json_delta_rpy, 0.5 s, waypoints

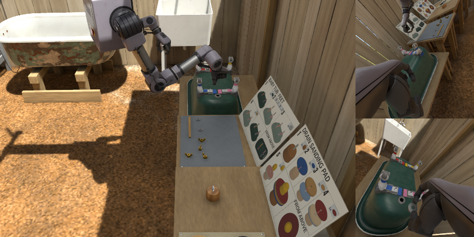R 525 -175 168, 0 -1 -100, 76 65 0, 9, tips 15 29 108, 22 61 110, 5 45 65, -12 42 58, -28 40 52. L 396 320 168, 0 0 -100, -50 87 0, 19, tips 16 -23 109, 23 -70 110, 5 -44 74, -11 -40 66, -27 -38 59. Base. Camera -294 -1540 1111, 31 74 -60, 91 -40 -3

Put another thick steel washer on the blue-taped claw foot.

{"right": {"position": {"x": 0.2, "y": -0.3, "z": 0.0}, "rotation": {"roll": 0.1, "pitch": -0.1, "yaw": 0.0}, "grip": 0.00, "thumb": {"thumb_x": 1.2, "thumb_y": 3.8, "thumb_z": -1.3}, "index": {"index_x": -0.4, "index_y": -3.5, "index_z": -2.4}, "middle": {"middle_x": 0.0, "middle_y": 0.1, "middle_z": 0.0}, "ring": {"ring_x": 0.2, "ring_y": -1.3, "ring_z": 1.1}, "little": {"little_x": 0.3, "little_y": -0.4, "little_z": 0.4}}, "left": {"position": {"x": 0.5, "y": 0.3, "z": -1.0}, "rotation": {"roll": 0.2, "pitch": 0.0, "yaw": 0.0}, "thumb": {"thumb_x": -0.1, "thumb_y": 0.2, "thumb_z": 0.3}, "index": {"index_x": 0.2, "index_y": 0.0, "index_z": 0.0}, "middle": {"middle_x": 0.0, "middle_y": 0.0, "middle_z": -0.3}, "ring": {"ring_x": -0.2, "ring_y": 0.1, "ring_z": -0.4}, "little": {"little_x": -0.3, "little_y": 0.1, "little_z": -0.4}}, "base": {"forward": -51.2, "left": 10.4, "turn_left": 9.4}}
